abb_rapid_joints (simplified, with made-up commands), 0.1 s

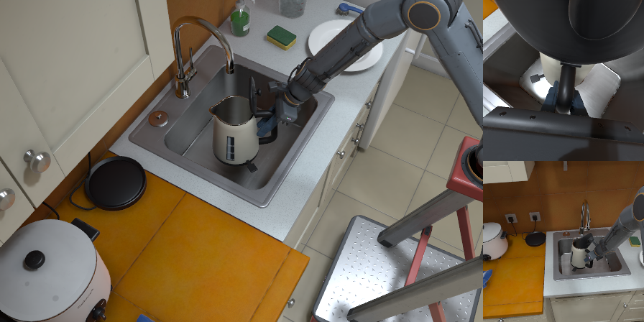R joints 4 39 113 -99 -15 -108, 660 26 925, 43 23 -87, 45 -89 -1, 24. Torso joints 732. Camera 279 930 2189, 25 -50 -83, -89 -46 1
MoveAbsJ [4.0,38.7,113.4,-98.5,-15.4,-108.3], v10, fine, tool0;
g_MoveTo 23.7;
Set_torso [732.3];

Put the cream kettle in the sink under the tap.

MoveAbsJ [7.3,43.4,109.7,-94.4,-17.1,-115.5], v300, fine, tool0;
g_MoveTo 0.3;
